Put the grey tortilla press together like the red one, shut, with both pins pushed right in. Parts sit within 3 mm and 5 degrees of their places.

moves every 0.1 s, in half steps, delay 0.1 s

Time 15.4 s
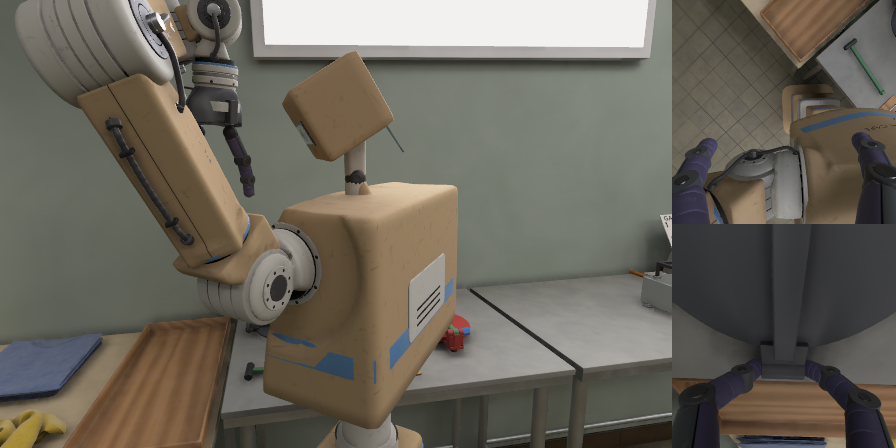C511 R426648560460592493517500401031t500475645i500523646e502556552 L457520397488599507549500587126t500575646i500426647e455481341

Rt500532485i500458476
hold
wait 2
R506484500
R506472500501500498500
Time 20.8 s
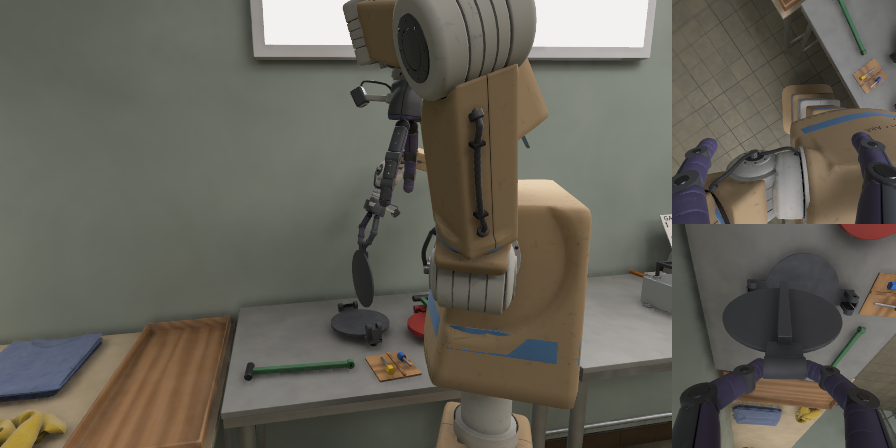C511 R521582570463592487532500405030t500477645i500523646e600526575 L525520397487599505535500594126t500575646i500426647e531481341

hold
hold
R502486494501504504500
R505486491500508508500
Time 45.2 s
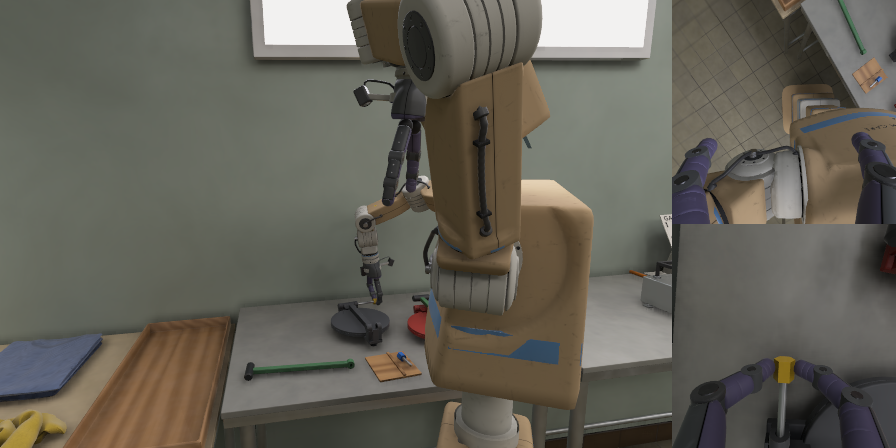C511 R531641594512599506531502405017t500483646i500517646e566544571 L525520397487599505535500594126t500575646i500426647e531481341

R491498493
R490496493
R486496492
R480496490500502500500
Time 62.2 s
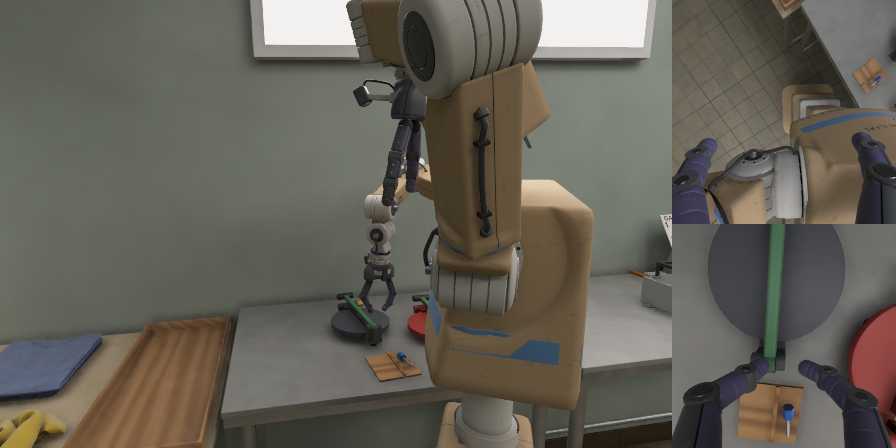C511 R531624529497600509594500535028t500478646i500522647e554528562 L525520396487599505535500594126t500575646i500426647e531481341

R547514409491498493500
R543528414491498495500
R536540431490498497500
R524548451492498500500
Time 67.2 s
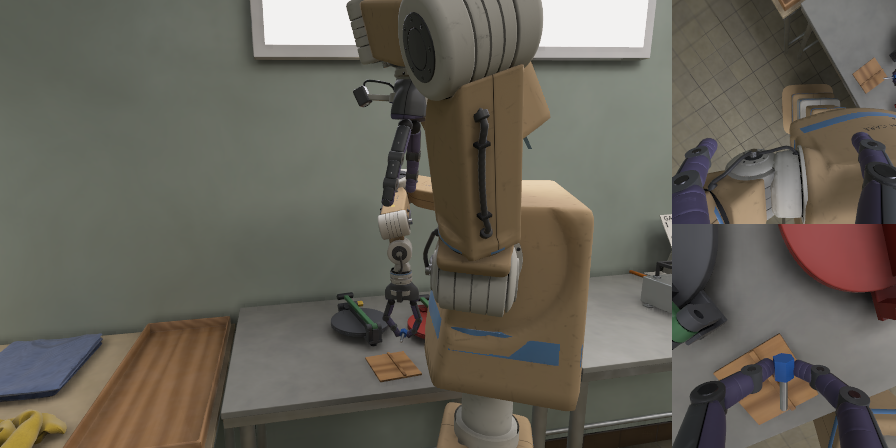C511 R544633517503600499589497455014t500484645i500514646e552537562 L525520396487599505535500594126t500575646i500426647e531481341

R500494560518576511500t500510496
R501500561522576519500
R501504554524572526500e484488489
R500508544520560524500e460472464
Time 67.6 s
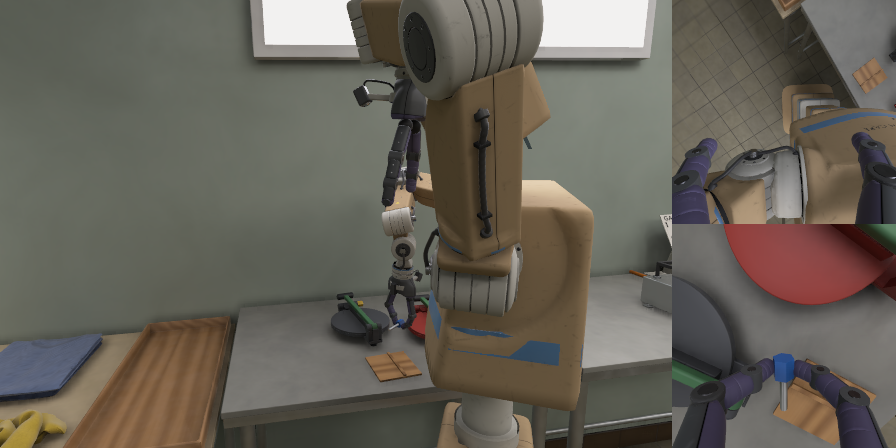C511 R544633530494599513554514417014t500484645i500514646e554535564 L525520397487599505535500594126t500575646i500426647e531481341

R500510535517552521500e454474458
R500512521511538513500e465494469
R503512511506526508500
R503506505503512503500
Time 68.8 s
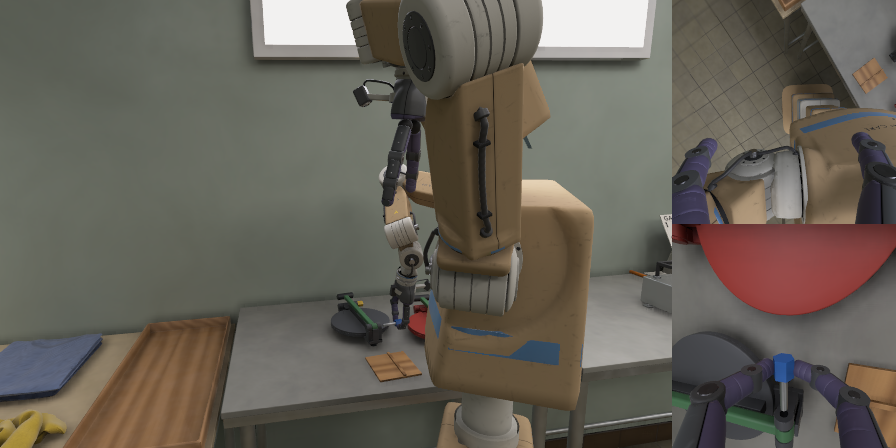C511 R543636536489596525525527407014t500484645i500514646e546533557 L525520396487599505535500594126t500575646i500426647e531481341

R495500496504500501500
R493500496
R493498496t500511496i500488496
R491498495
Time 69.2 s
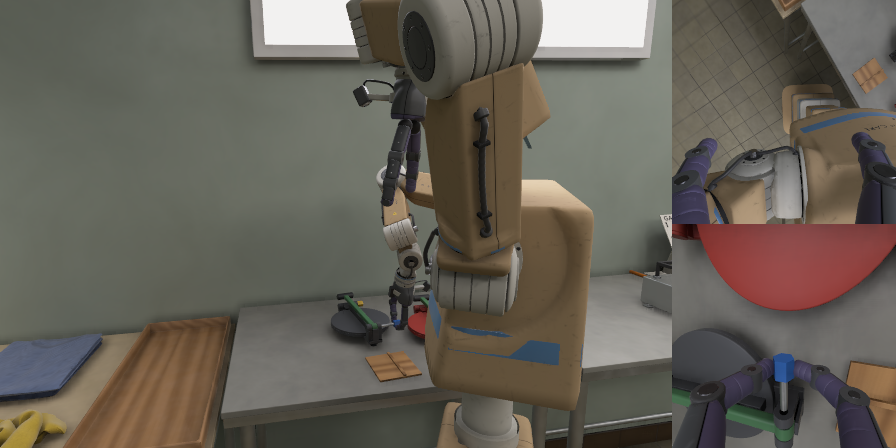C511 R541636535488596527525529407014t500484645i500514646e544534555 L525520396487599505535500594126t500575646i500426647e531481341

R491498495
R491498495
R493496496
R493496496
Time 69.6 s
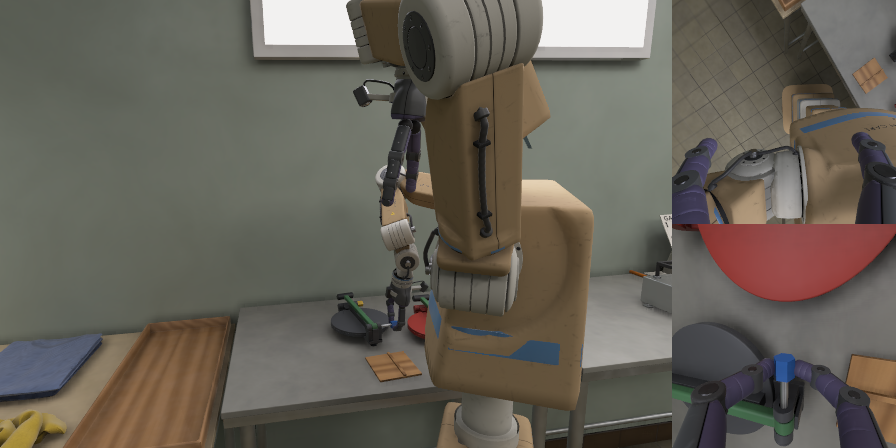C511 R540636534488596527525529407014t500484645i500515646e543534554 L525520396487599505535500594126t500575646i500426647e531481341

R491498495
R487498494
R482498491500502500500
R476498489
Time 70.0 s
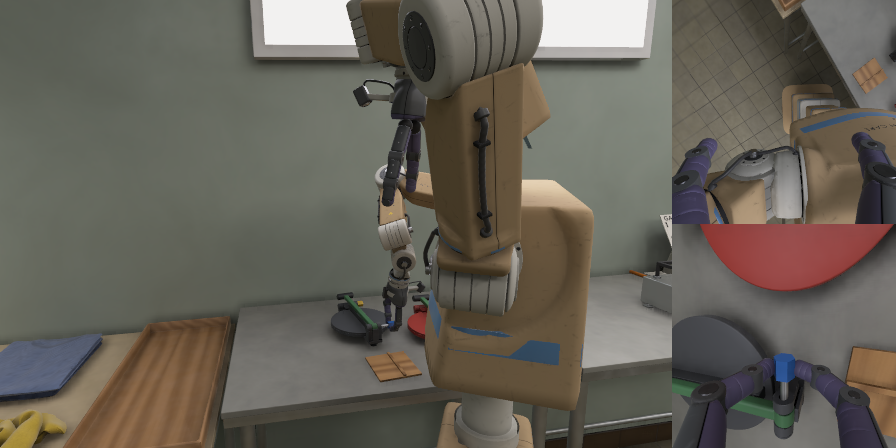C511 R537636533489596527524529407014t500484645i500515646e542533553 L525520396487599505535500594126t500575646i500426647e531481341

R474498489
R479498492
R485498494500498500500
hold
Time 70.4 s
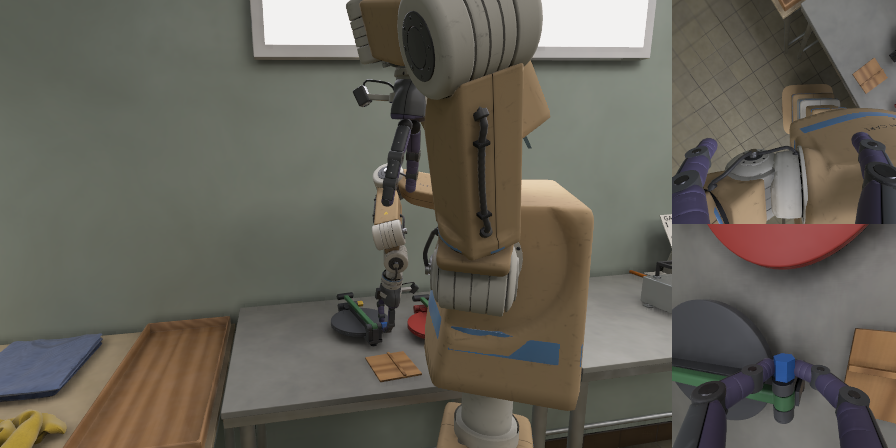C511 R532636532489596527524529407014t500484645i500514646e541533551 L525520396487599505535500594126t500575646i500426647e531481341

R499498498
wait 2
Rt500508497i500491497
Rt500503499i500497499
Rt500499500i500501500
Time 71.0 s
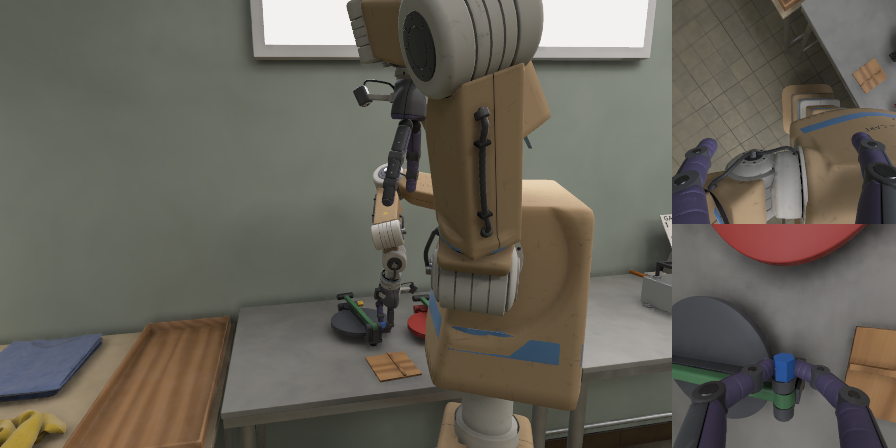C511 R532636532489596527525529407014t500484646i500514646e541533551 L525520396487599505535500594126t500575646i500426647e531481341

Rt500497500i500503500
Rt500495500i500505500
Rt500492500i500509500
Rt500494500
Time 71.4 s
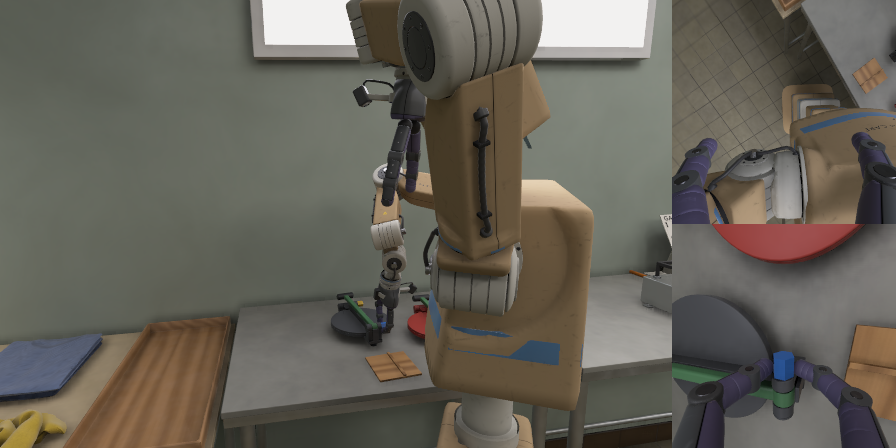C511 R531637532489596527525529407025t500478646i500520646e541533551 L525520396487599505535500594126t500575646i500426647e531481341

Rt500497500i500505500
hold
R502488501
R502474501
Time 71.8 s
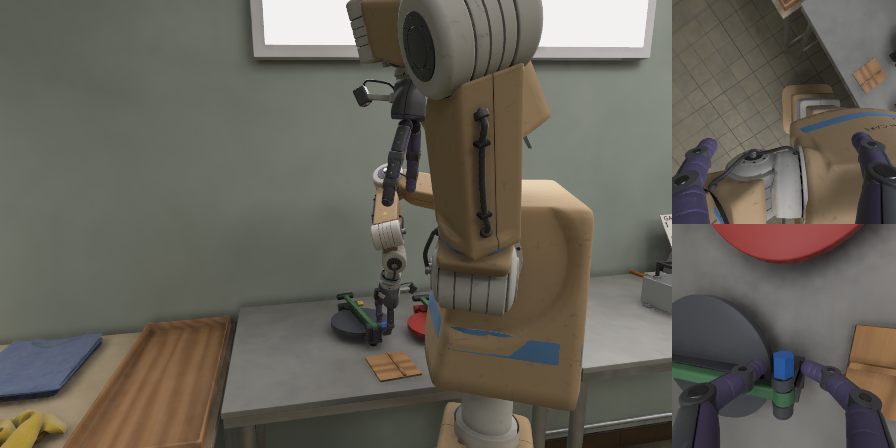C511 R531636532489596527525529407033t500475646i500525646e541533551 L525520396487599505535500594126t500575646i500426647e531481341

R502456499
R501442496t500493500i500506500
R496426484t500487500i500513500e513432485
R488414470t500488500e511420470
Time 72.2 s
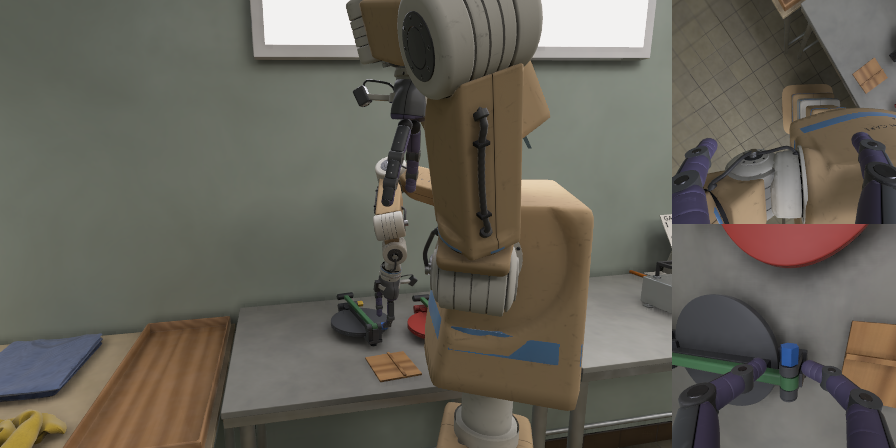C511 R531627531488596527525529407040t500471646i500528646e543523550 L525520396487599505535500594126t500575646i500426647e531481341

R482414455
R480422446
R480436446
R482448453
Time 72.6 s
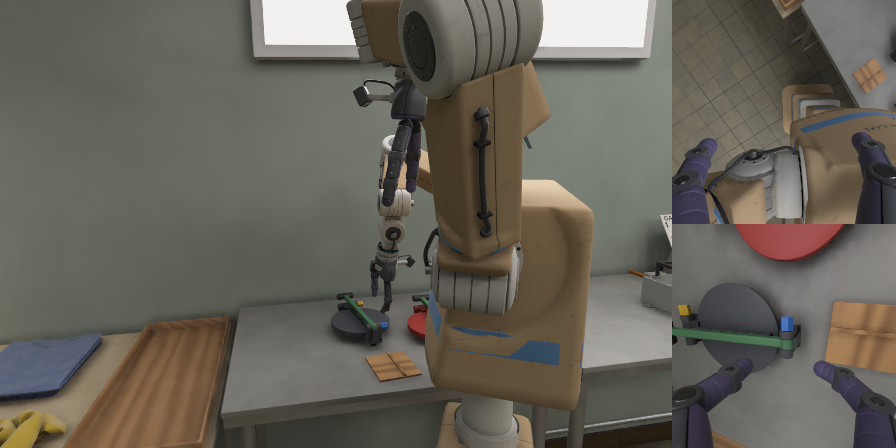C511 R527609521488596527525529408059t500462646i500537646e544509541 L525520396487599505535500594126t500575646i500426647e531481341

R486464467
R492476477
R497486489
R501494496
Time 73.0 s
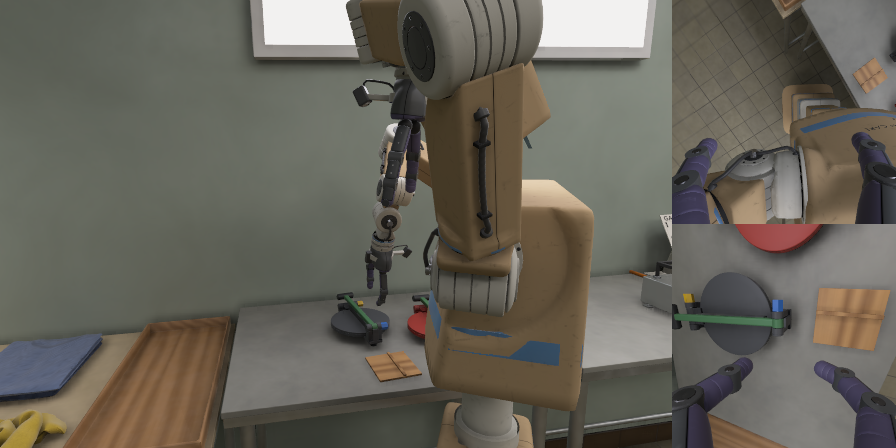C511 R524604516488596527524529407059t500462646i500537646e544505537 L525520396487599505535500594126t500575646i500426647e531481341

hold
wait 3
R503498503
hold
hold
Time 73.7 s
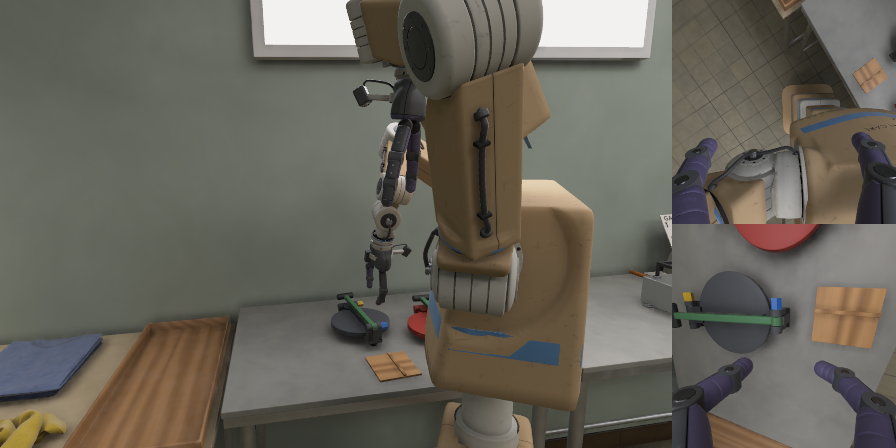C511 R524604516489596527525529407059t500462646i500537646e544505537 L525520396487599505535500594126t500575646i500426647e531481341

hold
hold
hold
hold
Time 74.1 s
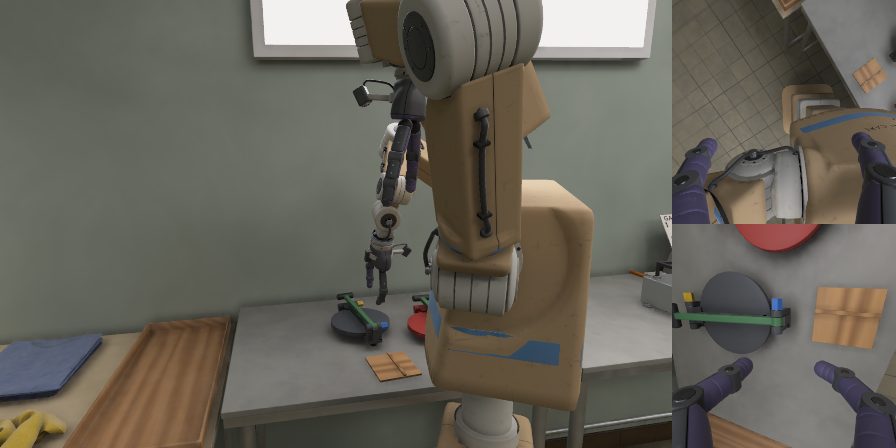C511 R524604516489596527525529407059t500462646i500537646e544505537 L525520396487599505535500594126t500575646i500426647e531481341

hold
hold
hold
hold
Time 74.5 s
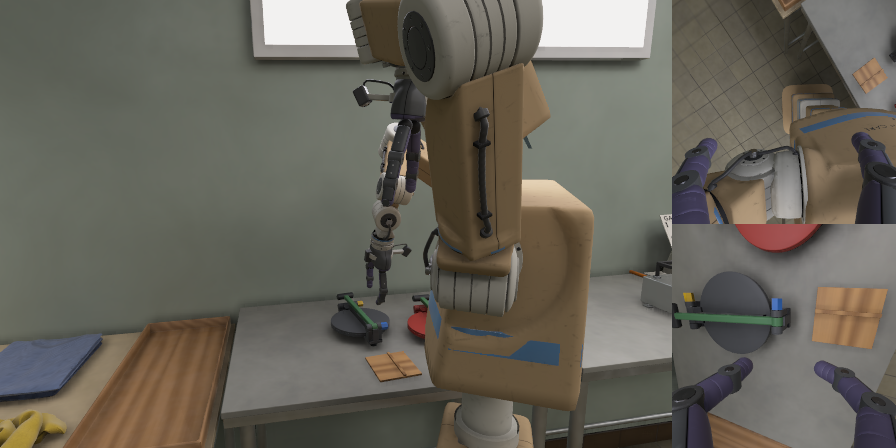C511 R524604516489596527525529407059t500462646i500537646e544505537 L525520396487599505535500594126t500575646i500426647e531481341

done
